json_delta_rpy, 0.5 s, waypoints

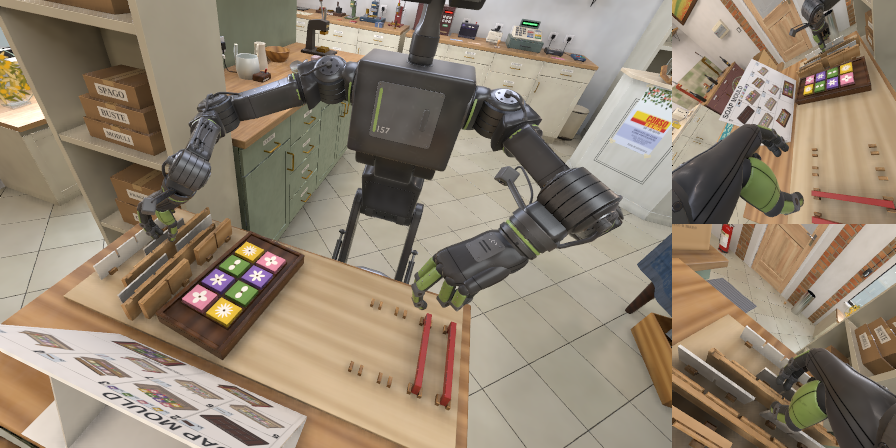R 488 -468 92, 0 1 -100, 2 -100 -1, 23, tips 15 28 125, 24 66 125, 7 66 125, -10 41 66, -21 39 60. L 557 155 250, 0 0 -100, -47 88 0, 60, tips 15 -9 125, 24 -84 125, 6 -84 126, -10 -40 66, -21 -39 59. Base. Camera 926 52 647, -75 -18 -64, -31 95 10

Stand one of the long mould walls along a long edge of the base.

{"right": {"position": {"x": 0.7, "y": -2.7, "z": -31.0}, "rotation": {"roll": -0.6, "pitch": 0.4, "yaw": -2.8}, "thumb": {"thumb_x": -0.1, "thumb_y": -0.6, "thumb_z": 0.1}, "index": {"index_x": 0.0, "index_y": 0.2, "index_z": 0.0}, "middle": {"middle_x": 0.0, "middle_y": 0.1, "middle_z": 0.0}, "ring": {"ring_x": 0.0, "ring_y": 0.2, "ring_z": 0.0}, "little": {"little_x": -0.2, "little_y": 0.4, "little_z": -0.3}}, "left": {"position": {"x": -0.3, "y": -0.1, "z": 0.2}, "thumb": {"thumb_x": 0.1, "thumb_y": 0.3, "thumb_z": 0.0}, "index": {"index_x": 0.0, "index_y": -0.2, "index_z": 0.0}, "middle": {"middle_x": 0.2, "middle_y": -0.4, "middle_z": -0.1}, "ring": {"ring_x": 0.0, "ring_y": -0.1, "ring_z": -0.1}, "little": {"little_x": 0.2, "little_y": 0.0, "little_z": 0.1}}}
